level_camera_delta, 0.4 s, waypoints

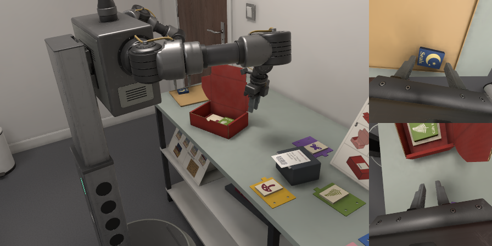R 233 654 1267, -12 99 12, 68 0 73, 24. L -74 765 1819, -1 100 5, -98 0 -19, 69. Base. Camera 809, -4 48 87, 100 8 0

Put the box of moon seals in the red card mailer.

R500500500 L500526499500499500500 B500500500
